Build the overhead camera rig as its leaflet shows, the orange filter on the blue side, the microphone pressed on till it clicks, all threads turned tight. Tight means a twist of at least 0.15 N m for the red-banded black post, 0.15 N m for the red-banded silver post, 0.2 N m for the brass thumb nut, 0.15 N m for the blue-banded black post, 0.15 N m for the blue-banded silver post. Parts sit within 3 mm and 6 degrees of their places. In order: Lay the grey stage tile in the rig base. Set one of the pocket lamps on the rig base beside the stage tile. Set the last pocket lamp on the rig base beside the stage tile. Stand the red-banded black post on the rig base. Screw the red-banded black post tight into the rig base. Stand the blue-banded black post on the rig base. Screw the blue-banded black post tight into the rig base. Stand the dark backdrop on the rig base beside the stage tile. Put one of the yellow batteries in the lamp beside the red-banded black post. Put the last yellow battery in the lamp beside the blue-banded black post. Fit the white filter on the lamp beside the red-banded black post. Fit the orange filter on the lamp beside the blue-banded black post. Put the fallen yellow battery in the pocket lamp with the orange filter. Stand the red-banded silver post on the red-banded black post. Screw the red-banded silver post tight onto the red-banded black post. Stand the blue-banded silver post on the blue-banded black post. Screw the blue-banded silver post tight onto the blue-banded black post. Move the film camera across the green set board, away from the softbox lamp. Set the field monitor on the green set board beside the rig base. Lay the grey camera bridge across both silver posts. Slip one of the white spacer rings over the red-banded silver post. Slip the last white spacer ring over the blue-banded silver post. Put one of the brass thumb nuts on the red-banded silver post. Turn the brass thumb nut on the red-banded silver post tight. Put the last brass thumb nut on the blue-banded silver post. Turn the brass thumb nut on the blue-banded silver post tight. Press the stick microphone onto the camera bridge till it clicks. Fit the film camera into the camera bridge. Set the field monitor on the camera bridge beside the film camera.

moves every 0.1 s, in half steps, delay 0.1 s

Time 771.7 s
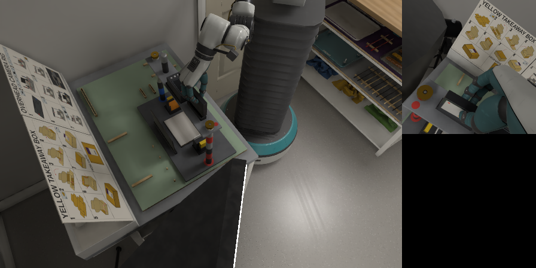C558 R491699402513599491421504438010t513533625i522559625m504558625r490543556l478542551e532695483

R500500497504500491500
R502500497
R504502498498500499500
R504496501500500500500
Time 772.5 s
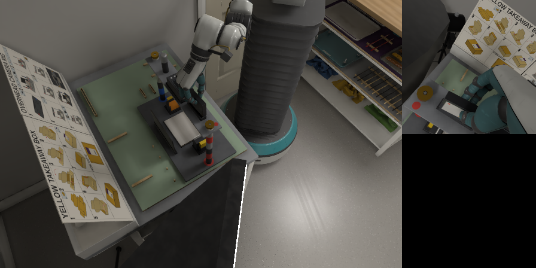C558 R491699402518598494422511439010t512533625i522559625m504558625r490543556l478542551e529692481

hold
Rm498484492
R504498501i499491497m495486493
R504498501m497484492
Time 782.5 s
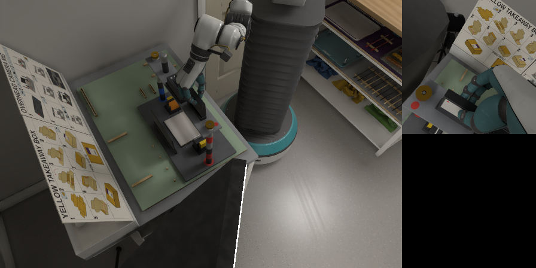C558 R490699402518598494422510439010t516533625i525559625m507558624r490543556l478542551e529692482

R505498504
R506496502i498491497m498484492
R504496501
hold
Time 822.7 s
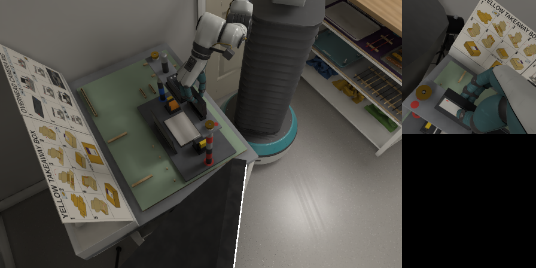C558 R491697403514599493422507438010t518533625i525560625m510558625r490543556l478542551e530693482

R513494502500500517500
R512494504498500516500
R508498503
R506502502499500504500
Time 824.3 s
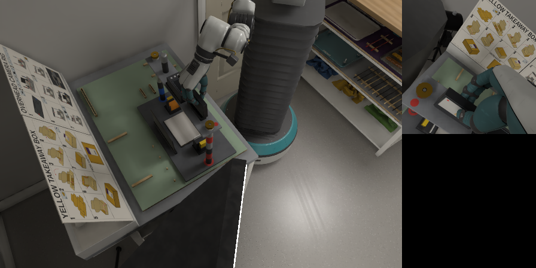C558 R491699402510599497421506438010t518533625i525560625m510558625r490543556l478542551e532692481

hold
hold
hold
R503496502
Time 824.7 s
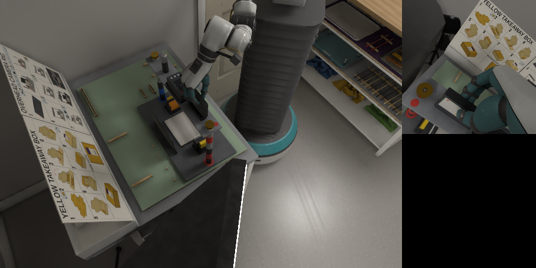C558 R492699402507600496421503438010t518533625i525560625m510558625r490543556l478542551e533693481

R503490502
R503488502
R503488502
hold
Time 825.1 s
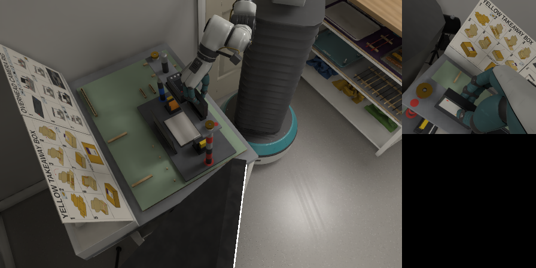C558 R492698402507600496421503438010t518533625i525560625m510558625r490543556l478542551e533693481

hold
hold
hold
R503494502499500502500t499528489i498491496
R503490502496500505500
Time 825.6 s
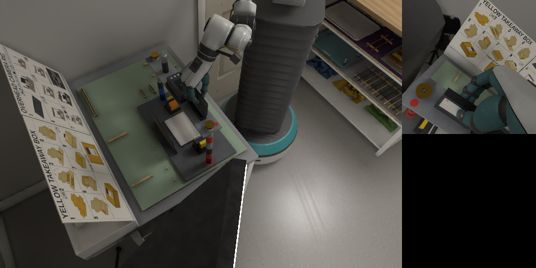C558 R492698402507600496421503438010t518533625i525560625m510558625r490543556l478542551e533693481

R504488505496500509500
R505490506494498511500
R504494508493498512500
R502496507492498514500
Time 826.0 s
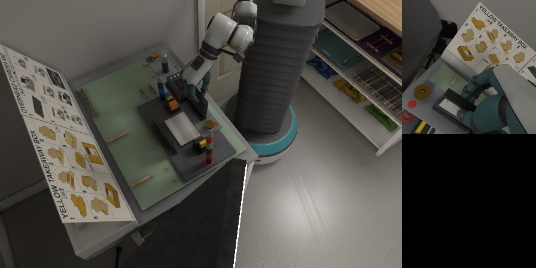C558 R492697403502600493422497438010t517533625i525559625m510558625r490543556l478542551e535695482

R502498507493500512500
R504500505496500509500
R504502505
R503504502
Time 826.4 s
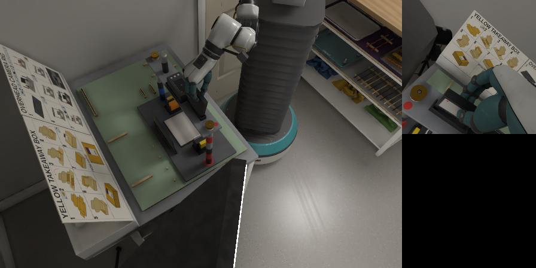C558 R492697404494599489423489438010t517533625i525559625m510558625r490543556l478542551e537699484

R503502502
R505502504
R505498504500500497500
R501498498503500492500
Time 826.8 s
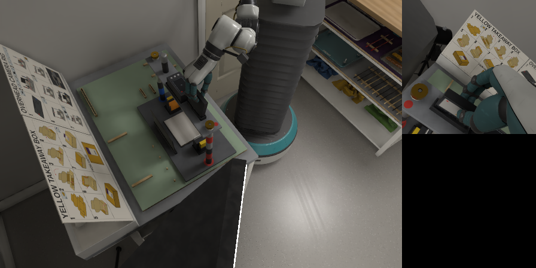C558 R492699404494599489423489438010t517533625i525559625m510558625r490543556l478542551e538700485

R495496496506500489500
R494498495510500487500
R494498495510500487500
R494496495508502489500
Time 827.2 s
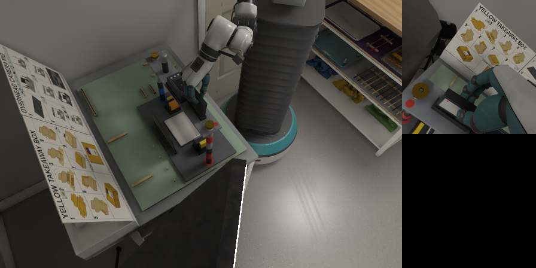C558 R491699403502600494422498437010t517533625i525559625m510558625r490543556l478542551e535697483

R497496498504502491500
R500496497
R503498500500500497500t501529488i498492497
R502500504495500496500
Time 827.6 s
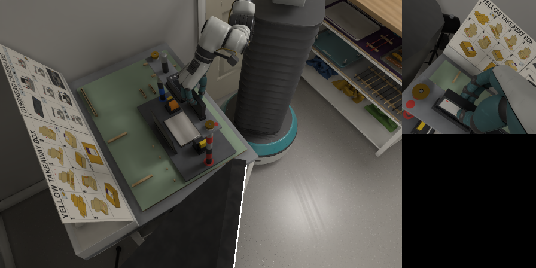C558 R490699402507600497422504438010t517533625i525559625m510557625r490543556l478542551e532693481

R500502507489500494500
R498504509488498493500
R498502509489498494500
R500504507
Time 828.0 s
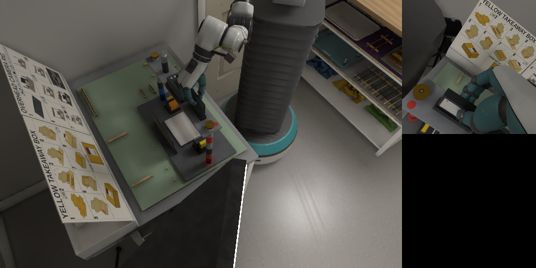C558 R490701403511599491422503437010t518533625i525559625m509557625r490543556l478542551e531696483

R502506504
R503508502
R502506501
hold
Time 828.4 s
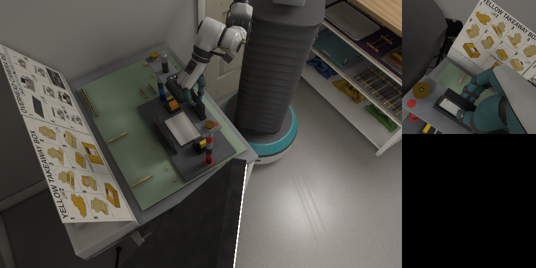C558 R490703403512599489422503437010t518533625i525559625m510557625r490543556l478542551e530698485

hold
R503496502
hold
Rt500525491i498493498m496484492
Rt500511497i499497499m498494497
Rt500499500i500501500m500501500
Rt500498500i500503500m500503500
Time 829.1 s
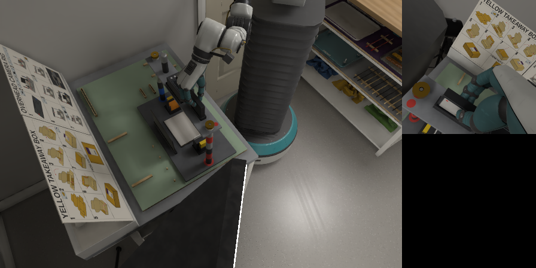C558 R489703403512599489422503437012t518532625i525560625m510558625r490543556l478542551e530699485

Rt500496500i500504500m501504500
Rt498493499i500508500m499508500r500498504l500498503
Rt497495499i499504500m498507500l500499503
Rt497498499r500498507l501498505
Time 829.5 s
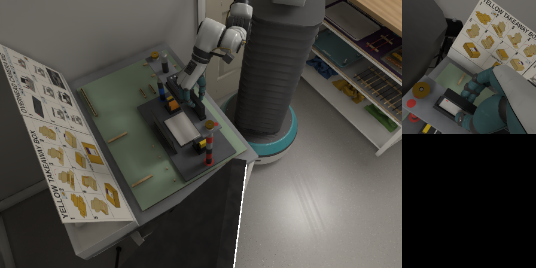C558 R489703403512599489422503437024t517527625i525567625m510565625r490542558l478541552e530699485

Rm498501501r500500504l501499504
Rt499501500r500500504l500500503
Rl500500502
Rm499500500r500500502l500500502
Ri500500501
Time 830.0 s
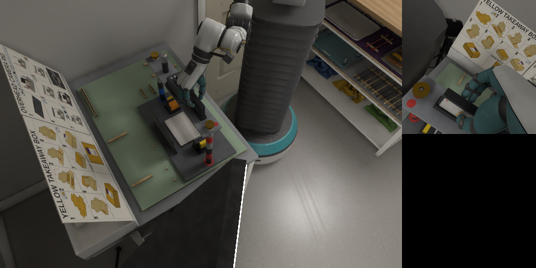C558 R489703403512599489422503437026t515526624i524567625m507567626r490541564l478540558e530699485

Rr500499501
R503488502t500492500i500508500m500508500r500499501
R503464502l501499501
R506446499500496500500t500494500
R510446490502486504500
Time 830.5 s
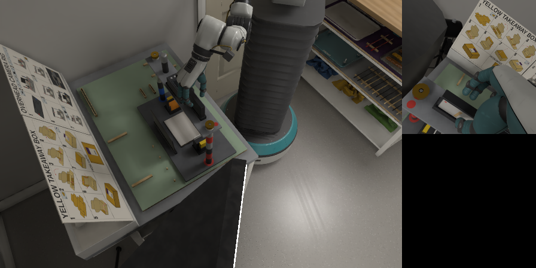C558 R489699403512599489422503437039t515520624i524574625m506574626r490540566l479539559e530697484

R515464484502474507500
R519482477503464510500
R521496475502462511500
R521500475503460512500
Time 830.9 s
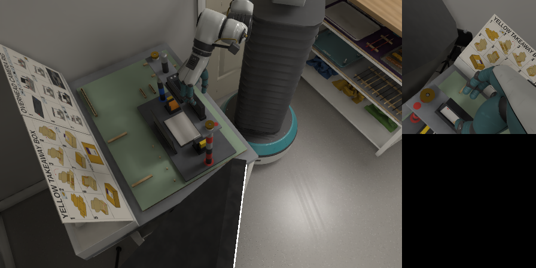C558 R492694400509599493436501423041t515519624i524575625m507575626r490540566l479539559e530692481

R521500478503460512500
R521500478502460511500
R522500477502462511500
R521500475503462510500
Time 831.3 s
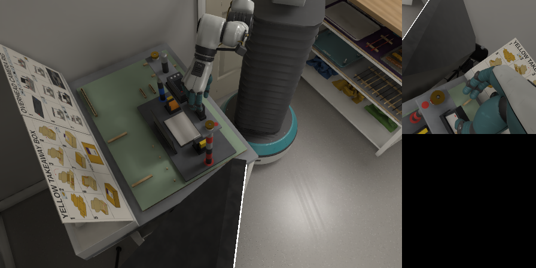C558 R495695395502600497459498409041t515519624i524575625m507575626r490540566l479539559e530689480

R522500477504460511500
R521502478502460511500
R522502477502462511500
R521506478502464511500
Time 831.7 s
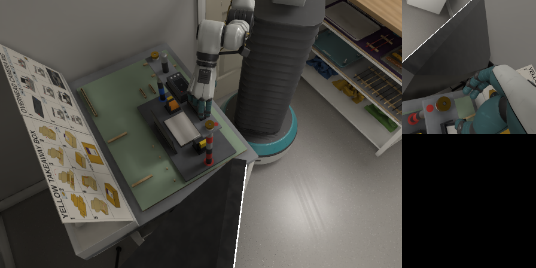C558 R499696390495600499485498401041t515519624i524575625m507575626r490540566l479539559e530685478

R519516481503466510500
R514536488502476507500
R509544494500488503500
R506528499
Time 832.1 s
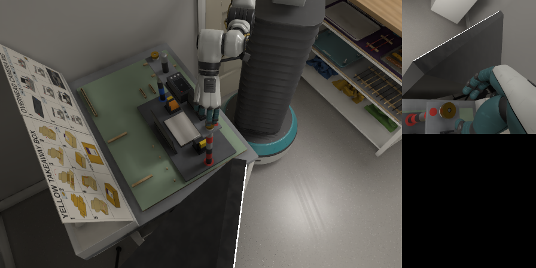C558 R501701386489599500505500400041t515519624i524575625m507575626r490540566l479539559e530683477

hold
hold
hold
R503518502
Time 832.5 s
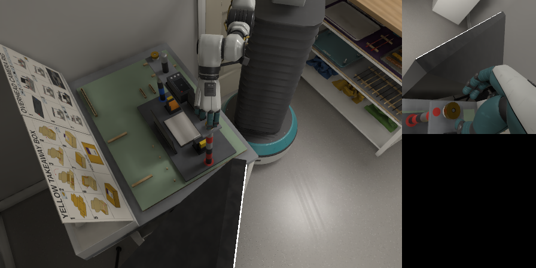C558 R501703386490599499506500400041t515519624i524575625m507575626r490540566l479539559e531685478

R503538502
R502550504502498501500
R502542501
R502524501500500500500
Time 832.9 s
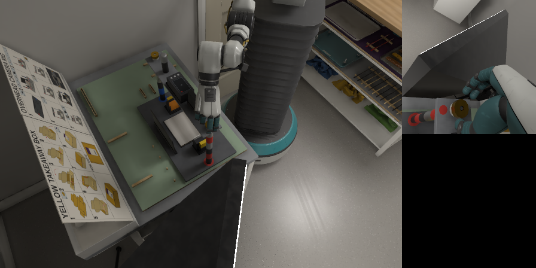C558 R501711386489599499507500400041t515519624i524575625m507575626r490540566l479539559e531688479

R503508502
hold
Rt500506500i500495500m500494500
hold
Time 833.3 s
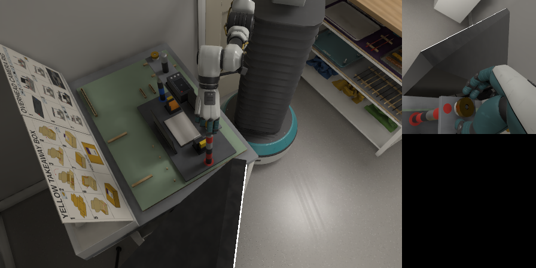C558 R501714386490599499507500400041t515519624i524575625m507575626r490540566l479539559e531690480

Rt500505500i500496500m500494500
Rt500504500i500496500m500494500
Rt500504500i500496500m500494500
Rt500499500i500496500m500494500
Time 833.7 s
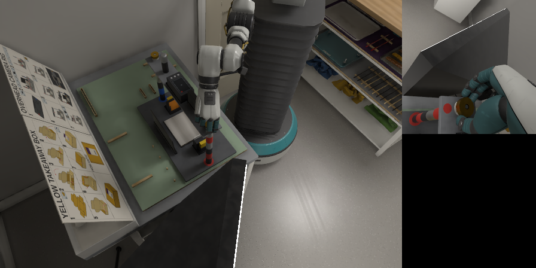C558 R501714386490599499507500400028t515525625i524568625m506566626r490540566l479539559e531689480

Ri500496500m500499499
Ri500495500
Rt500502500i499500500m500498499
Rt501513497i499496498m499493498r500500499l500500499
Rt502524494i498490497m499488496r500500497l500500497
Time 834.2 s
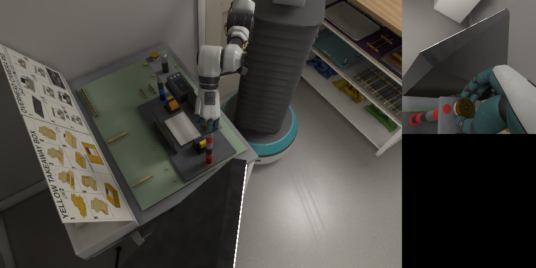C558 R501714386490599499507500400026t515524625i524565625m506564625r490540566l479539559e531689480

Rt502525492i498488496m499487495l501500497
Rr500500497
Ri498488496r500500497l501501498
Rl501500498
Rr500500497l500500498
Rl500500498
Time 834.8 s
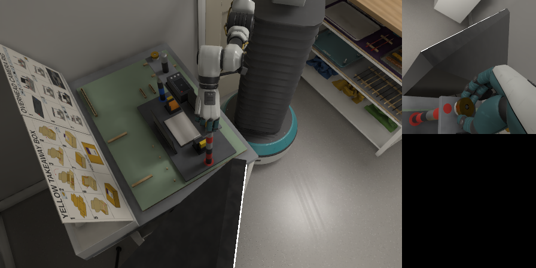C558 R501714386490599499507500400022t514526624i523564625m505563625r490540561l479539555e531690480

Rm500487495r500501497l500500498
hold
Rl500501499
R503494502500506500500r500501499l500501499
R503494502500518500500
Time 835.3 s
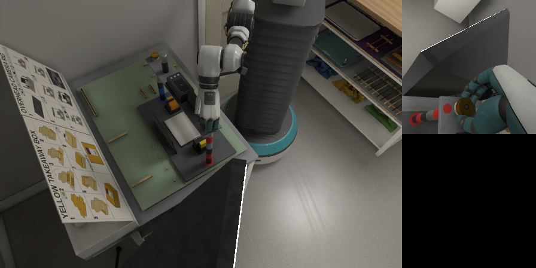C558 R501714386490599499507500400022t514526624i523564625m506563625r490541558l479540552e531690480

R503496502500526500500
R503496502500530500500t504527491i498487496m500485493r499501499l500501499
R502494501502530501500t506530489i498486495m499484492
R502494501502532501500t508533487i498485495m499482491r499501499
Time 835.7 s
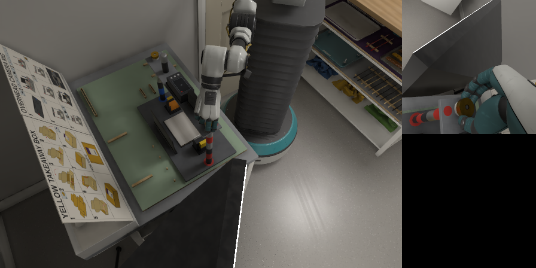C558 R502714386490599501492500400022t511526624i523563625m506563625r490542557l478541552e533690480

R500494503499532502500r500501499l500501500
R500494503499532502500t511533487
R502494504500526500500t513533487i497487495
R502494504502520501500
